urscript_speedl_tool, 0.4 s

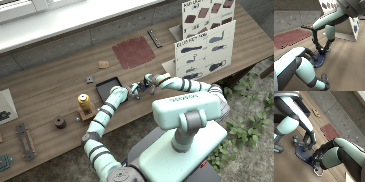R 167 1173 606, 0 100 0, -58 0 81, 4, tips 14 30 104, 21 45 106, 6 47 105. L 136 1195 557, 66 74 -13, -14 -5 -99, 29, tips 13 -11 91, 13 -68 91, 5 -37 62. Base. Camera 1199, 8 90 43, 100 -9 0

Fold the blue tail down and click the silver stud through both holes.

speedl(in_tool([-0.002, 0.000, 0.007, 0.00, 0.00, 0.00]), a=5) # right
rq_move(255) # right
set_thumb([0.000, 0.000, 0.000]) # right
set_index([0.000, 0.000, 0.000]) # right
set_middle([0.000, 0.000, 0.000]) # right
speedl(in_tool([0.000, 0.000, 0.000, 0.00, 0.00, 0.00]), a=5) # left
rq_move(160) # left
set_thumb([0.000, 0.000, 0.000]) # left
set_index([0.000, 0.000, 0.000]) # left
set_middle([0.000, 0.000, 0.000]) # left
set_base([0.000, 0.000, 0.000])
